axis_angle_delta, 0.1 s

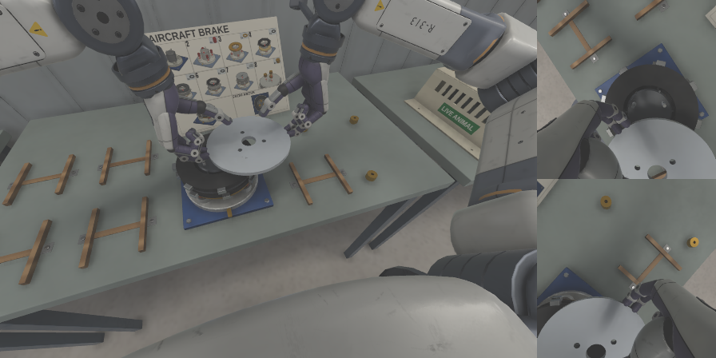R 459 -150 205, -5 74 -67, 5 -67 -74, 72, tips 15 4 125, 24 91 125, 6 91 125, -10 40 66, -22 39 60. L 450 -11 206, 5 -74 -67, 6 -67 74, 71, tips 15 -4 124, 24 -90 125, 6 -90 125, -10 -40 66, -21 -39 60. Base. Head -17 53. Camera 122 -22 475, 58 -18 -80, -30 -95 0

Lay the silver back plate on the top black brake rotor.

right position: 1.2 5.8 -0.6; rotation: 0.32 -0.03 -0.95 7.4; gripper: 5.6; thumb: 0.0 0.0 -0.1; index: -0.2 -2.0 0.0; middle: 0.0 -1.7 -0.1; ring: 0.0 0.0 0.0; little: 0.0 0.0 0.0
left position: 2.9 3.6 -0.5; rotation: -0.28 -0.07 -0.96 7.8; gripper: 5.5; thumb: 0.0 0.0 0.0; index: -0.2 2.0 -0.1; middle: 0.0 1.6 -0.1; ring: 0.0 0.0 0.0; little: 0.1 0.0 0.0
